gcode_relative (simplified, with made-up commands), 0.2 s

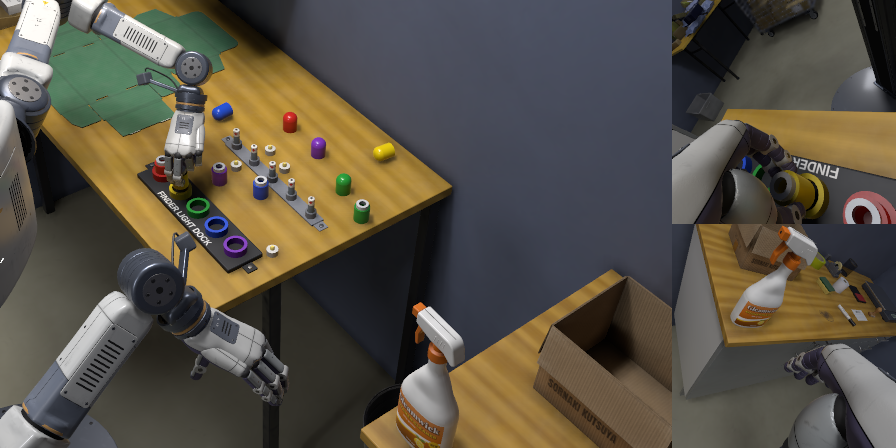R 564 -268 307, 0 0 -100, 100 0 0, 96, tips 15 -12 123, 21 106 124, 4 106 125, -13 107 122, -28 104 102. L 299 419 67, -1 0 -100, 0 100 0, 25, tips 15 -26 124, 24 -65 126, 6 -66 125, -10 -42 56, -22 -42 51. Base. Camera 747 -1085 1393, -5 73 -69, 99 12 5

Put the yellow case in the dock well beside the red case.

T2 G91 G1 X-0.3 Y-0.2 Z-6.7 A-0.1 B0.2 C0.0 S9.9
